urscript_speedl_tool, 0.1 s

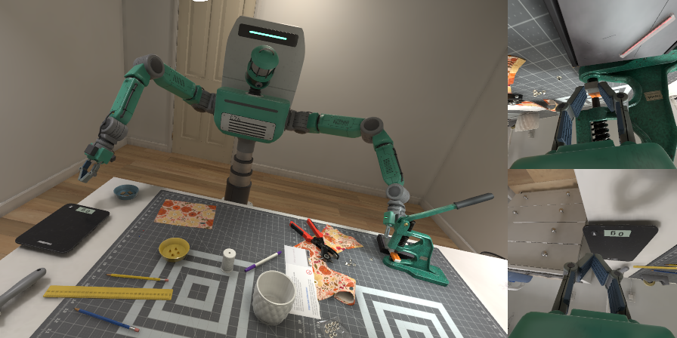R -539 543 830, -27 77 -58, 91 0 -42, 0. L 659 594 765, -10 76 -64, 99 0 -15, 22. Base. Camera 655, 8 42 90, 98 -18 0

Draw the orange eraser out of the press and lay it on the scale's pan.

speedl(in_tool([0.029, 0.007, -0.038, -0.05, 0.06, 0.04]), a=5) # right
rq_move(255) # right
speedl(in_tool([0.004, 0.003, -0.019, 0.00, 0.00, 0.00]), a=5) # left
rq_move(219) # left
set_base([0.000, 0.000, 0.00])
